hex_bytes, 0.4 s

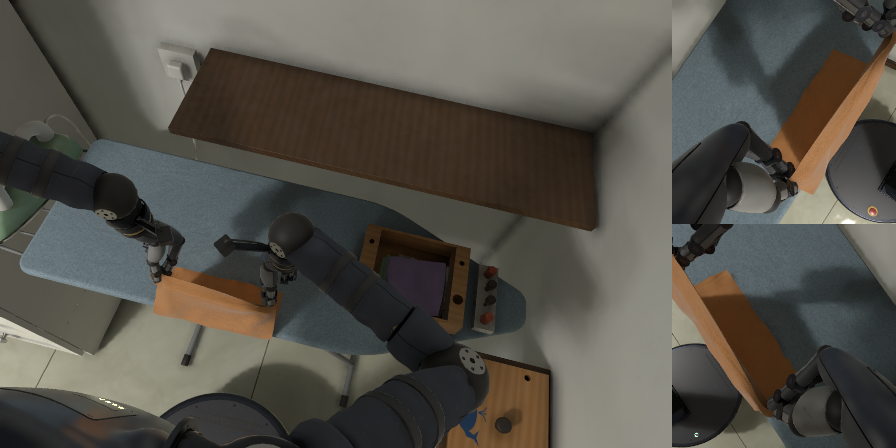R -73 844 280, -6 81 -58, -19 56 80, 0, tips 13 44 124, 23 45 124, 6 50 127, -10 43 56, -22 42 51. L -287 845 324, -23 81 -54, -53 -57 -63, 0, tips 16 -41 125, 24 -50 126, 7 -47 125, -10 -43 56, -22 -42 51. Base. Camera 1833, 6 88 47, 100 -7 0

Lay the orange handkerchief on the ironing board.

75A9C88678DD7F27F8FF580080080080080080080080080080080080080080080075864486170A802816FFF800800800800800800800800800800800800800800800800800800
